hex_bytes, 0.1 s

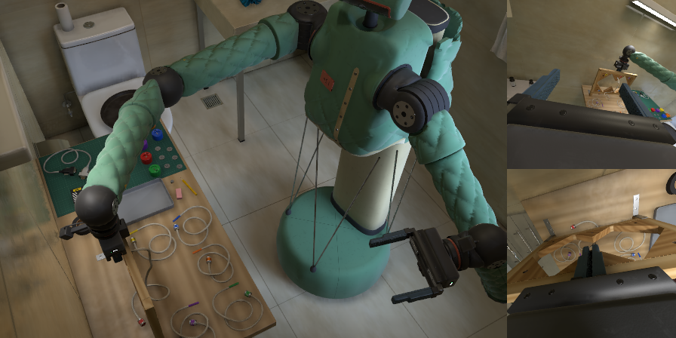R -333 1099 644, 0 100 0, -46 0 89, 5. L 260 889 490, -97 7 -22, -22 -6 97, 110. Camera 1343, 0 77 64, 100 0 0

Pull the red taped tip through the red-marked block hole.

800800800800800800FFF800800800800800800000
